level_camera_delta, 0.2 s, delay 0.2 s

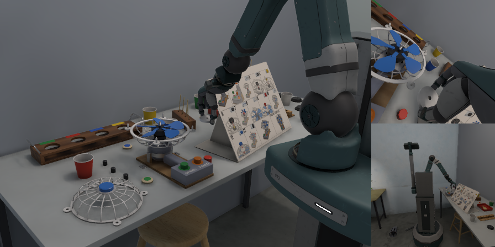R 76 419 1114, 0 100 1, -48 -1 87, 26, tips 15 16 124, 15 72 125, 6 43 65. Base. Camera 580, 1 37 93, 100 -2 0

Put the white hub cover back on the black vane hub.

R427472504499485500485t501514498i501486497m500501498 B500500500
